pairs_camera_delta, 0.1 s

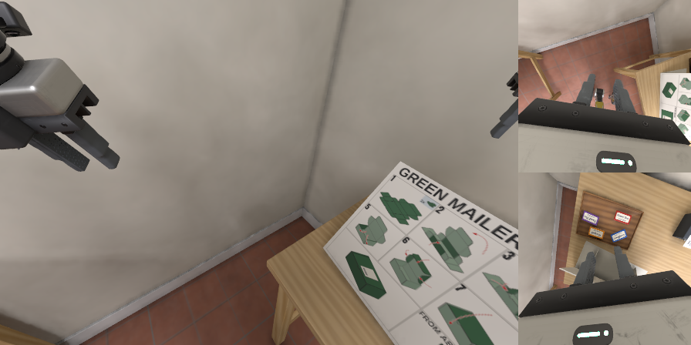R 472 -73 363, 8 66 75, 89 29 -35, 35. L -226 -17 268, 5 53 85, 100 -8 -1, 34. Base. Camera 523, 0 -78 -62

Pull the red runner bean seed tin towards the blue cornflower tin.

R: position x=+44 y=+14 z=+29 rotation rx=-1.0 ry=+5.0 rz=+5.3 grip=+33 | L: position x=+0 y=+0 z=+0
